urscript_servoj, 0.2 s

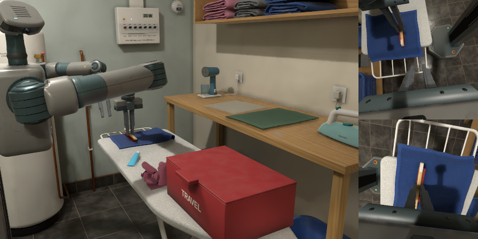R joints 97 -7 -99 89 -83 80 4, 502 180 913, 0 0 -100, 100 0 0, 12. L joints 93 83 -89 122 -70 80 -51, 441 377 969, 0 -38 -93, -100 0 0, 26. Torso joints 666. Base. Camera 38 -1261 1369, 44 86 -25, 89 -46 -2
servoj([1.6915, -0.1181, -1.7303, 1.5450, -1.4489, 1.4002, 0.0746]) # right
rq_move(230) # right
servoj([1.6294, 1.4413, -1.5451, 2.1312, -1.2253, 1.3929, -0.8945]) # left
rq_move(203) # left
set_torso([0.666])
set_base([0.000, 0.000, 0.0000])

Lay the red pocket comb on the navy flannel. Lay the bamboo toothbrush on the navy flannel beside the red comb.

servoj([1.6813, -0.1238, -1.7382, 1.5432, -1.4596, 1.3912, 0.0792]) # right
rq_move(237) # right
set_base([0.000, 0.000, -0.0002])
